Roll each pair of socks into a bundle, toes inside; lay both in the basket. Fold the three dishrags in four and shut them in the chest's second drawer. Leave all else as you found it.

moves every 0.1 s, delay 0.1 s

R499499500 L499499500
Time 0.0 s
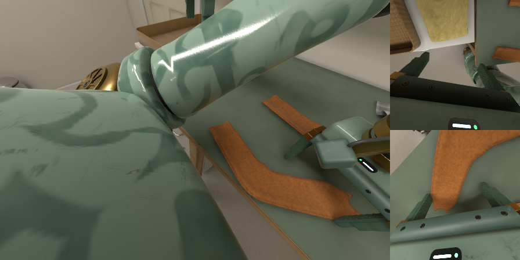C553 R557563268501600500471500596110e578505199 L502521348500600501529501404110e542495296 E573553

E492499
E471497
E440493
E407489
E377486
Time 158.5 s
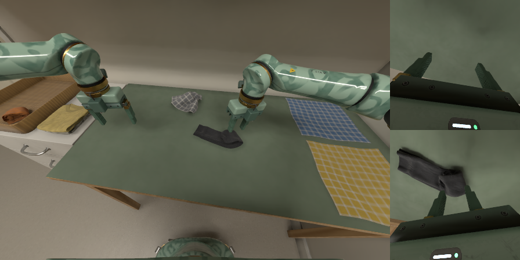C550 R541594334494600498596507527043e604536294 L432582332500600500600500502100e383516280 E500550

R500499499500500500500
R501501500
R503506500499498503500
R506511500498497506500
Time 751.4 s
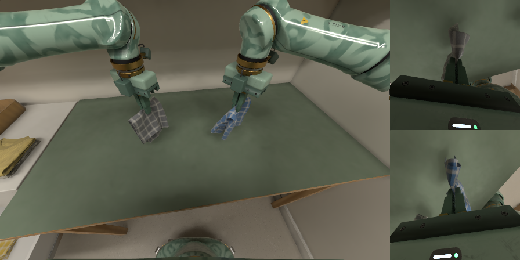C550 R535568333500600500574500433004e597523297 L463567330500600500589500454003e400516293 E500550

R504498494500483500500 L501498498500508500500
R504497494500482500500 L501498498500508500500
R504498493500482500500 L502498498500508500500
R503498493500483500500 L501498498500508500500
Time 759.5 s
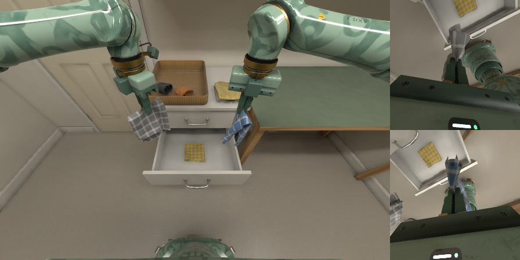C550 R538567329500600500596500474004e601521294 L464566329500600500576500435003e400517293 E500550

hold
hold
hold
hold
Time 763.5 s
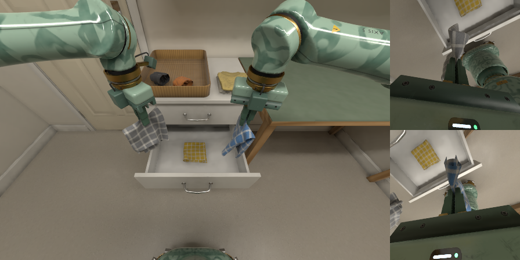C550 R538569317500600499596500474004e604522290 L464568318500600499576499436003e397513288 E500550

R500519499e503521508 L500518499e498516506
R500518499e503522508 L500518499e497517506
R500515498e502520508 L500515499e498515506
R500508498e502514506 L500508498e498509503
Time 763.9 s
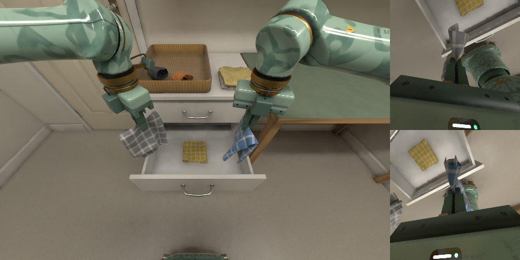C550 R538568312500600499596500474004e605522288 L464567312500600499576499436003e396511285 E500550

Re501506503 L500501498501500500500
R500498498501500500500
hold
hold
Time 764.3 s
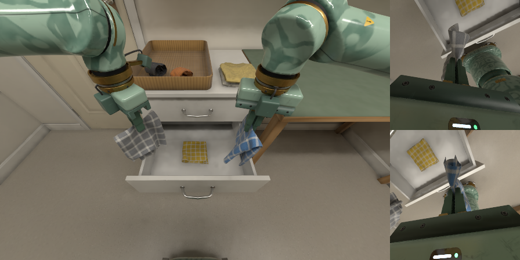C550 R538565309500600500596500474004e606520286 L464564309500600500576500435003e395508283 E500550

hold
hold
hold
R500500500 L500500499
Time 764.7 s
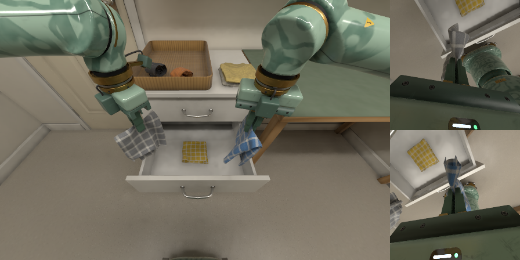C550 R538565309500600500596500473004e606521286 L464564309500600500576500436003e395508283 E500550

hold
hold
hold
hold
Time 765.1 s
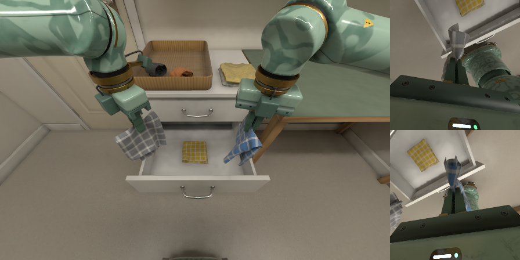C550 R538565309500600500596500473004e606521287 L464564309500600500576500436003e395508283 E500550

hold
R500502500500493500500 L501502500500503500500
R501504501500486500500 L501504502500507500500
R501505502500483500500 L501505503500509500500
R500505502500483500500 L500505502500508500500
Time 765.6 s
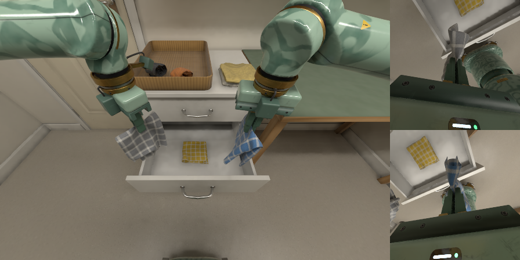C550 R538566309500600500599500483004e606521287 L464565310500600500573500432003e396509284 E500550

R500504502500483500500 L500505502500508500500
R500504502500483500500 L500505502500508500500
R501505502500484500500 L501505502501508500500
R501505502501484500500 L501505502501508500500
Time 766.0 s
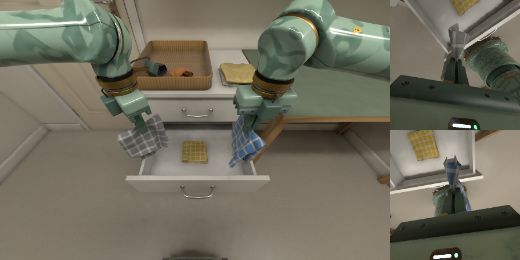C550 R538568310500600499600500507004e605521287 L464567311500600499565500424003e396512285 E500550

R501504502501483500500 L501505502500508500500
R500504502500483500500 L500505502500508500500
R500505502500484500500 L500506502500509500500
R500505502500484501500 L500505503500509500500
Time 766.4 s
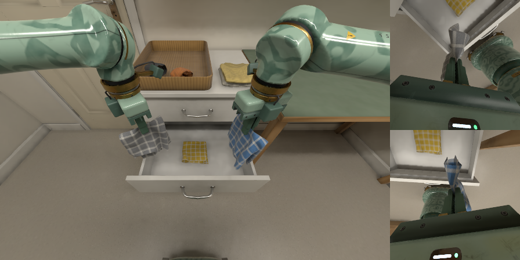C550 R538571311500600500595500531004e606521287 L464570312500600500556500417003e396515286 E500550

R501504502500483501500 L501505503500508500500
R501504502500483500500 L501505502500508500500
R500505502500483500500 L500505502501508500500
R500505502500484500500 L500505502501508499500
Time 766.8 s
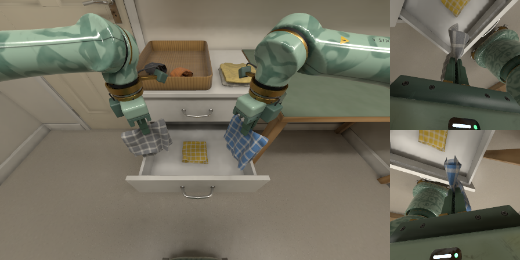C550 R539573313500600500585500553004e606521286 L464572313499600500545500411003e397517287 E500550

R501505502500484500500 L501505502500508499500
R500504502500483500500 L501505502500508500500
R500504502501483500500 L501505502500508500500
R500504502501484500500 L500505502500508500500
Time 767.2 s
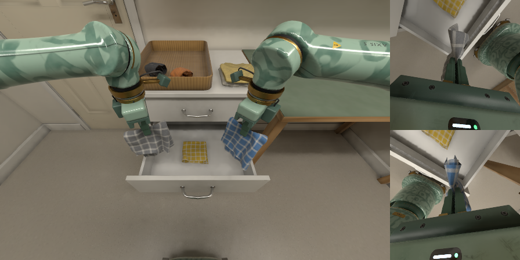C550 R539575314500600499570500572004e605521287 L465575314500600500534500406003e397520288 E500550

R501505502500483500500 L500505502500508500500
R501505502500483500500 L500505502500508500500
R500504502500484500500 L500505503501508500500
R500504501500484500500 L501505502501508500500
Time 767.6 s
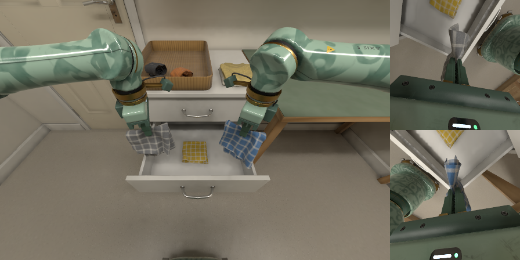C550 R539577315500600500550500587004e605521287 L465577315500600499523500403003e397523289 E500550

R500504502500483500500 L501505502500509500500
R501505502500483501500 L501505502500509500500
R501505502500483501500 L500505502500508500500
R501505502500483500500 L500505502500508500500
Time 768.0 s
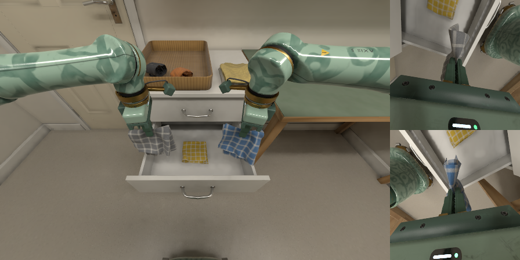C550 R539579316500600500528500596004e605521287 L465579317500600500511500401003e398526289 E500550

R500504502500484500500 L501505503500508500500
R500505502500485500500 L501506502500508500500
R500511501500490500500 L500511501
R500516500 L500516500
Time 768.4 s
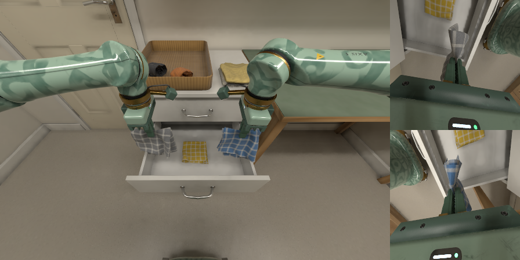C550 R539582317500600499505501600004e605521287 L466582318500600499499499400003e398528290 E500550

R500520499 L500520499
R500519499 L500519499
R500511499 L500512499
hold
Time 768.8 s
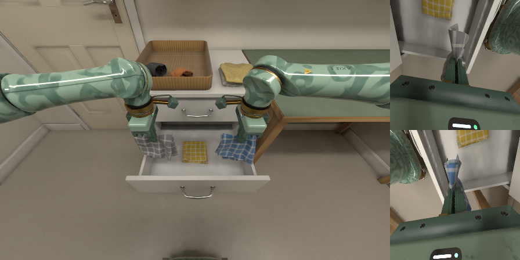C550 R539590317500600499502501600004e604525288 L465590318500600499498499400003e398534290 E500550

R500499499
hold
hold
hold
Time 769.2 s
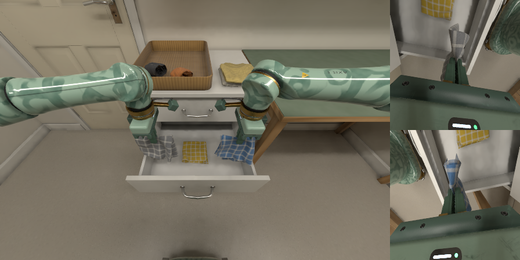C550 R539591317500600499502501600004e604526288 L466591318500600500498500400003e398534290 E500550

hold
hold
hold
hold
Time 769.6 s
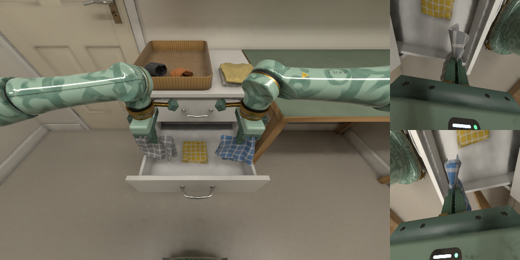C550 R539591317500600499502501600004e604526288 L466591318500600500498500400003e398534290 E500550

hold
hold
hold
hold
hold
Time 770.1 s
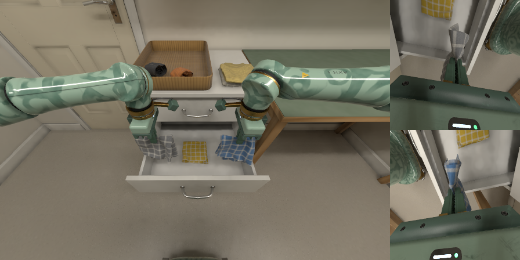C550 R539591317500600499502501600004e604526288 L466591318500600500498500400003e398534290 E500550

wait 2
R499511499498500500500 L501509499498500500500
R498522498495500500500 L502520498495500500500
R498527498493500500500 L503526497493501500500
R498526498493500501500 L503524497493501499500
